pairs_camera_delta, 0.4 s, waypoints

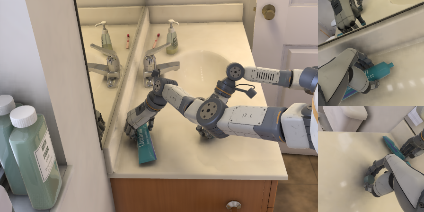R 178 91 1284, 6 83 55, -85 33 -40, 18, tips 16 30 124, 24 61 125, 6 64 125, -10 40 63, -21 40 56. L -59 82 1311, 13 66 74, 98 -20 1, 36, tips 16 -21 124, 20 -71 126, 4 -72 125, -13 -74 121, -28 -72 109. Camera 820, -5 -83 -56

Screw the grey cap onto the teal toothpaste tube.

R: position x=+0 y=-1 z=-1 grip=-15 thumb thumb_x=+0 thumb_y=+8 thumb_z=-2 index index_x=-1 index_y=-4 index_z=-1 middle middle_x=+0 middle_y=-4 middle_z=-1 ring ring_x=+0 ring_y=+0 ring_z=-4 little little_x=+0 little_y=+0 little_z=-3 | L: position x=+0 y=-1 z=-1 rotation rx=-0.1 ry=-0.1 rz=-0.1 grip=-15 thumb thumb_x=+2 thumb_y=-35 thumb_z=-12 index index_x=+0 index_y=+20 index_z=-6 middle middle_x=+0 middle_y=+11 middle_z=-3 ring ring_x=+0 ring_y=+3 ring_z=+0 little little_x=+1 little_y=+1 little_z=+0
